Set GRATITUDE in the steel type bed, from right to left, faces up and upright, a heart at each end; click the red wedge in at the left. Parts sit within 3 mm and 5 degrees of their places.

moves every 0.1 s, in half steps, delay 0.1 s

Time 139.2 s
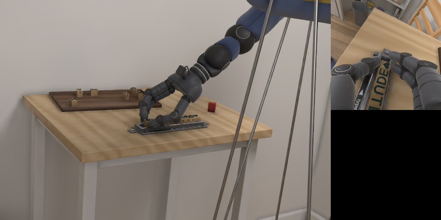C516 R496602587431563464436471571019t500477676i515516676m485523679e626477664

Ri500508501
Ri500505501
hold
R501490497
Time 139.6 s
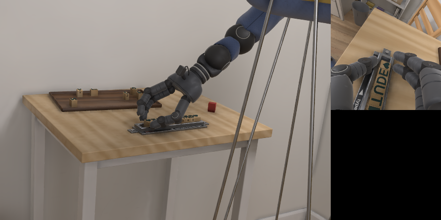C516 R496602587431563464436471571032t500472676i515525677m485527678e626477664

R502476499
R511460512502496499500
R529448532504490498500m500499500e533440514
R549452558506480494500
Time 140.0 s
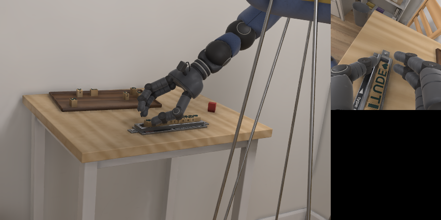C516 R497598588432564464435471570033t500472676i515526678m485528678e628474664

R568472580507468492500
R576486595509458491500
R581494600506456490500
R582496602504454491500e513452507
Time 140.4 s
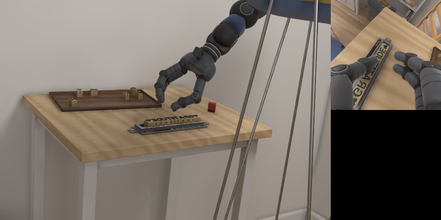C516 R511591603444569454421470553033t500472676i515526678m485527678e637459667

R582498599501454493500e498462508
R581498600499454494500
R581500600497454495500
R575502594495458498500
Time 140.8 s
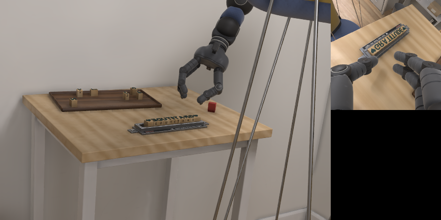C516 R529592624464572440407473524033t500472676i515526678m485527678e640450668

R567506582495464498500
R552508563496474497500e454506511
R536508542497486499500e465500507
R520506521e480504504
